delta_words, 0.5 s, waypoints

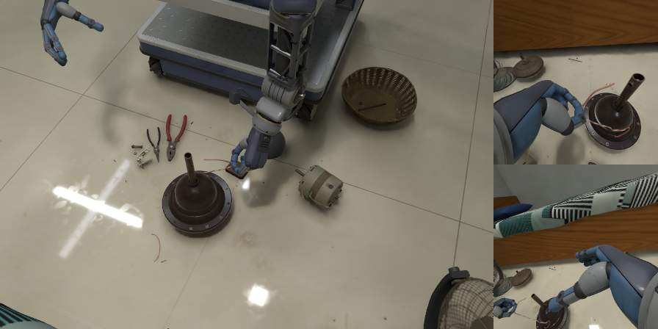R -335 553 669, 74 46 -50, -59 6 -81, 81, tips 13 -10 103, 18 89 104, 3 90 105, -11 90 102. L -31 787 527, -60 79 12, -12 -24 96, 0, tips 15 -34 91, 16 -42 92, 6 -38 53, -8 -36 47. Camera 1000, 0 83 56, 100 0 0

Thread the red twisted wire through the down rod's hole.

R tipaway 0 L left 15 away 8 ccw 1 tipright 4t503484489i504515488m500500500r500501501
